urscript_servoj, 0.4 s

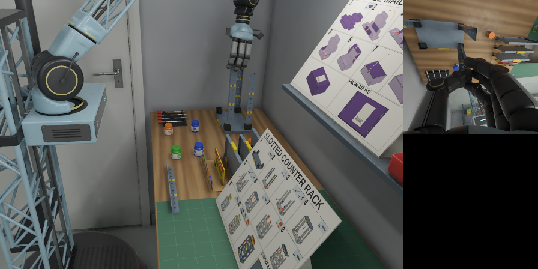R joints -26 40 4 75 -10 78 122, 720 314 1123, -13 -21 -97, 2 -98 21, 0, tips 0 -11 174, 30 -8 173, 0 9 179, -30 -8 173. Torso joints 547. Base. Camera 349 -1068 1509, 15 88 -45, 99 -15 3
servoj([-0.4511, 0.6905, 0.0670, 1.3130, -0.1705, 1.3595, 2.1226])
rq_move(255)
set_thumb([0.000, -0.011, 0.174])
set_index([0.030, -0.008, 0.173])
set_middle([0.000, 0.009, 0.179])
set_ring([-0.030, -0.008, 0.173])
set_torso([0.547])
set_base([0.000, 0.000, 0.0000])

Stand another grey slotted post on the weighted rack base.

servoj([-0.4491, 0.6943, 0.0681, 1.3209, -0.1689, 1.3483, 2.1177])
set_thumb([0.000, 0.005, 0.167])
set_index([0.030, -0.007, 0.173])
set_middle([0.000, -0.016, 0.167])
set_ring([-0.030, -0.008, 0.172])
set_base([0.000, 0.000, 0.0001])
